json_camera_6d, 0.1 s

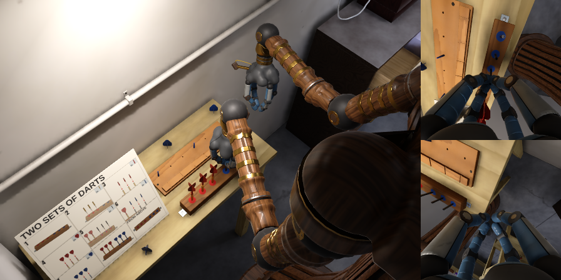R 188 -134 1668, -4 83 56, 92 -19 35, 14, tips 0 -16 179, 16 0 179, 0 17 179, -16 0 179. L 59 71 1519, -4 54 84, 97 -19 17, 0, tips 0 8 179, 10 0 180, 1 -11 179, -9 -1 178. Base. Camera 1431, 3 -54 -84
{"right": {"position": [0.188, -0.134, 1.668], "rotation": [-0.395, -0.529, 0.751, 0.918, -0.193, 0.347], "gripper": 0.014, "thumb": [0.000, -0.016, 0.179], "index": [0.016, 0.000, 0.179], "middle": [0.000, 0.017, 0.179], "ring": [-0.016, 0.000, 0.179]}, "left": {"position": [0.059, 0.071, 1.519], "rotation": [-0.254, -0.818, 0.517, 0.967, -0.194, 0.167], "gripper": 0.000, "thumb": [0.000, 0.008, 0.179], "index": [0.010, 0.000, 0.180], "middle": [0.001, -0.011, 0.179], "ring": [-0.009, -0.001, 0.178]}, "base": [0.000, 0.000, 0.000]}

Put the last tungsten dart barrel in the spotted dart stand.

{"right": {"position": [0.188, -0.134, 1.668], "rotation": [-0.395, -0.529, 0.751, 0.918, -0.194, 0.347], "gripper": 0.014, "thumb": [0.000, -0.016, 0.179], "index": [0.016, 0.000, 0.179], "middle": [0.000, 0.017, 0.179], "ring": [-0.017, 0.000, 0.179]}, "left": {"position": [0.059, 0.073, 1.523], "rotation": [-0.441, -0.762, 0.473, 0.897, -0.357, 0.261], "gripper": 0.000, "thumb": [-0.002, -0.003, 0.173], "index": [-0.005, -0.001, 0.171], "middle": [0.002, 0.007, 0.168], "ring": [0.003, -0.001, 0.171]}, "base": [0.000, 0.000, 0.000]}
